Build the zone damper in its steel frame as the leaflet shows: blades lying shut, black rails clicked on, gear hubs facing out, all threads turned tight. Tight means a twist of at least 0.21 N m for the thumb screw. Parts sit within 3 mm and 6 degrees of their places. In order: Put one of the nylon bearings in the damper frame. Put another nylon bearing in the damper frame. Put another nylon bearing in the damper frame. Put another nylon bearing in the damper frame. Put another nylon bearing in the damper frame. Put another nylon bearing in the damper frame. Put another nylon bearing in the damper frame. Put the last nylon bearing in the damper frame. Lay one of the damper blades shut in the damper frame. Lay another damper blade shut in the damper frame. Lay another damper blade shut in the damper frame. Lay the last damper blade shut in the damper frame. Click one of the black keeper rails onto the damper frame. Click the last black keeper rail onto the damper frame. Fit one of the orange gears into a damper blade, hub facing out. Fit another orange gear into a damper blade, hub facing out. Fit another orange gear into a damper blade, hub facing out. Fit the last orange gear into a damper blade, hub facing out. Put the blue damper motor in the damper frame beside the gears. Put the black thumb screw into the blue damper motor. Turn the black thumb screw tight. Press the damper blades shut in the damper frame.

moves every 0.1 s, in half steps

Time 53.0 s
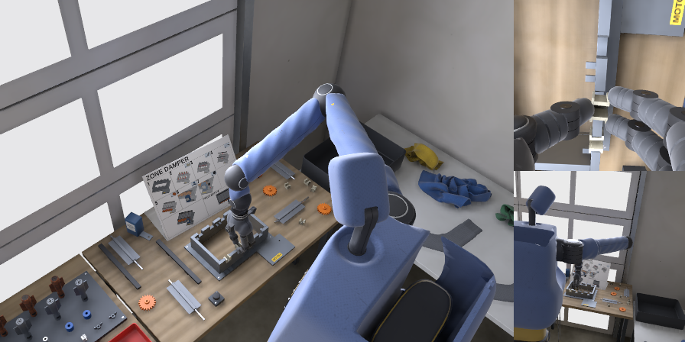C546 R502904545501600500571499429012t500483676i515518678m485517678e576773607

R499496498
hold
R501496497500498500500
R501500497500494500500
R501502497501492502500
R501506497501494502500
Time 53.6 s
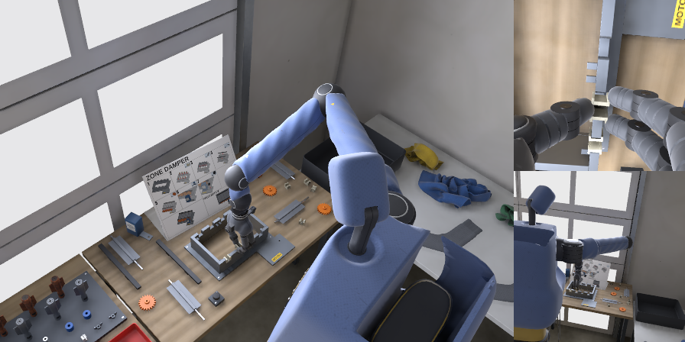C546 R502904545501600500573500432012t500483676i515518678m485517678e576773607

R501508497
R501512497
R500518496
R501524497
R501524497
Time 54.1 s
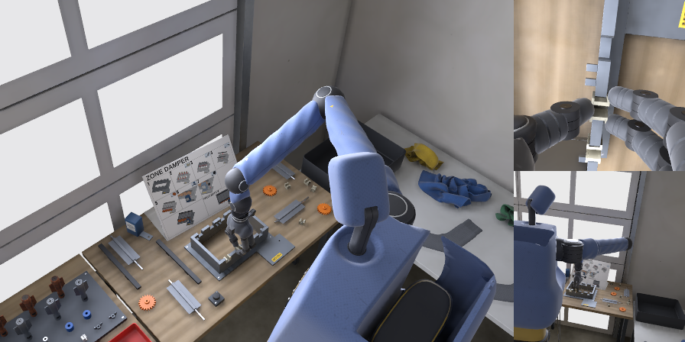C546 R502909545500600500574500433012t500483676i515518678m485517678e576776607

R501512497
hold
R501498497
hold
Rt500508497i500494498m500493498
Rt500503499i500498499m500498499
R501496497t500499500i500501500m500501500
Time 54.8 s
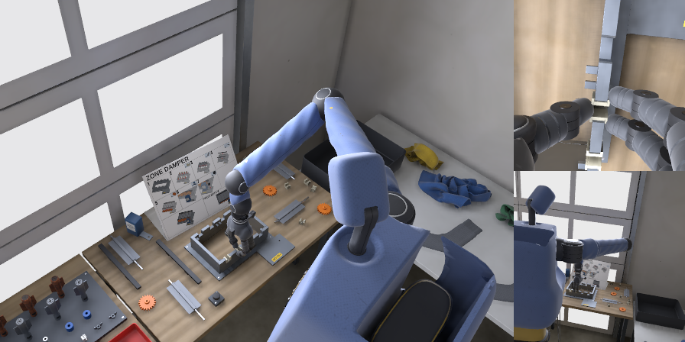C546 R502911545500600500574500433013t500483677i515518678m485518678e576777607

R501492497t500498500i500502500m500502500
R501488497t500497500i500503500m500503500
R511472504500506500500t500496500i500504500m500504500
R524458513500512500500t500489500i500510500m500510500
R547462531500524500500t500491500i500507500m500508500e577472513
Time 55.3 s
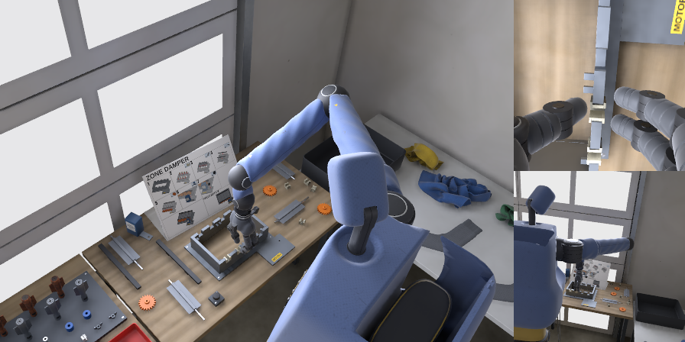C546 R506905547500600500570500428029t500474677i515526678m485525679e581775607

R570480547500534500500
R587492559499540498500
R593496563499544498500
R593498563500546500500e632496494
R593498563502546499500e629496489
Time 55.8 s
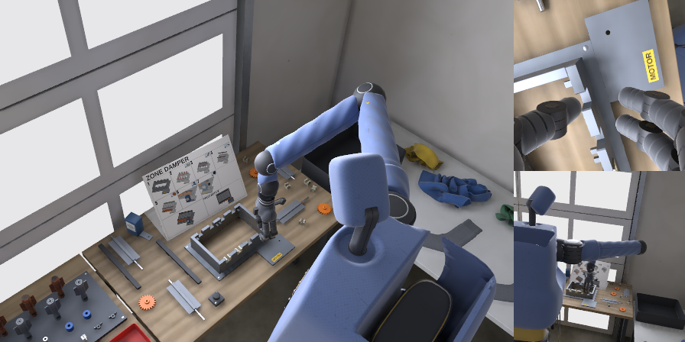C546 R528904563500600499538500407035t500470677i515528678m485528679e611772609

R590498562501546497500e625498484
R591498564501546497500e627498479
R593506563500546500500e625500471
R592510561500544500500
R589520560502542499500
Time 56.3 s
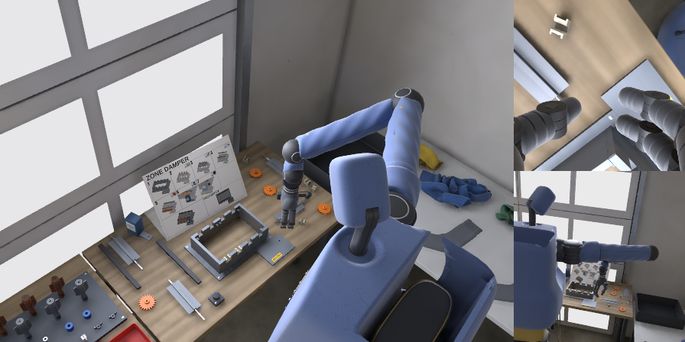C546 R549905579500600499501499400035t500470677i515528678m485528679e643772603

R587530559501542497500
R580538553501540497500
R570540547502534499500e561504474
R549536530502524499500
R527528516502514499500
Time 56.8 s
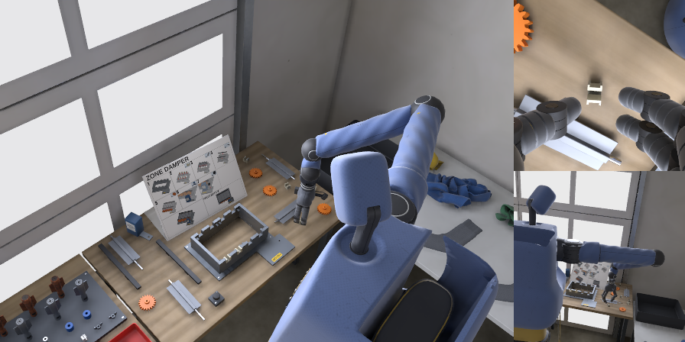C546 R569916592501600499469499405035t500470677i515528678m485528679e660773596

R511516506
hold
hold
hold
hold
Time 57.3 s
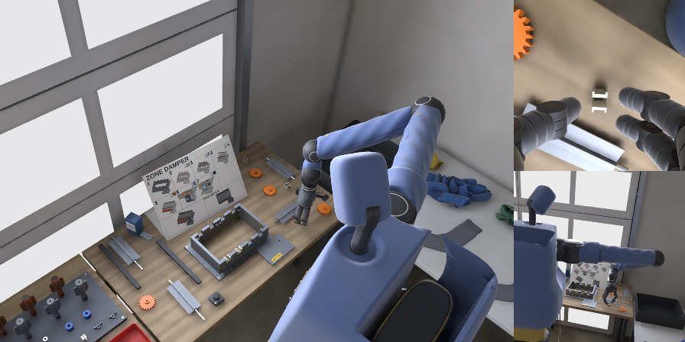C546 R570917593501600499467500405035t500470677i515528678m485528679e661774596

R498510496501498502500t500506500i500495500m500494500
R497524497
R497532499500498500500t500506500i500495500m500494500
R497528499t500506500i500495500m500494500
R501516497t500505500i500495500m500494500
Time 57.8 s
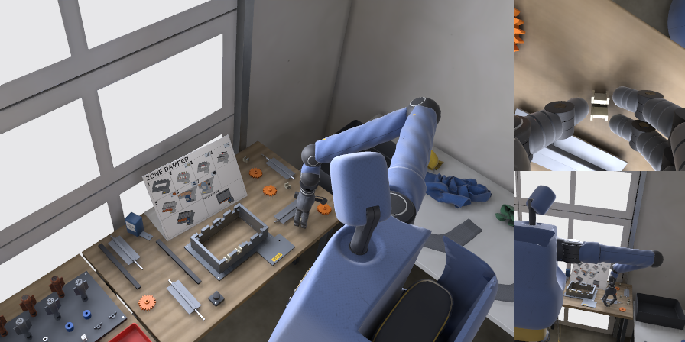C546 R569924593501600499469499405020t500479677i515522678m485520679e658776597

Rt500505500i500495500m500494500
Rt500505500i500495500m500494500
R497492495500498500500t500501500i500495500m500498499
R483466488500490500500t500503498i500498499m500497498
R466438478500478500500t500508497i500496498m500493497
